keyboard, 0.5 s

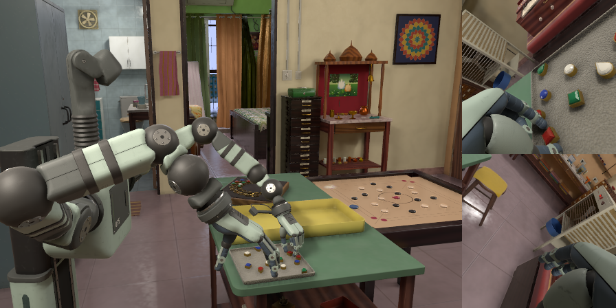R 22 361 654, 0 100 1, 100 0 -4, 81, tips 13 -10 103, 18 89 104, 3 90 105, -11 90 102. L 178 578 1135, 1 100 -1, -61 1 79, 13, tips 13 -21 104, 13 -57 105, 6 -36 63, -9 -34 55. Base. Camera 595, 0 23 97, 100 1 0

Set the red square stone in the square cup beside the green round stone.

L> f1 x12 thumb 0 -8 0 index 1 9 0
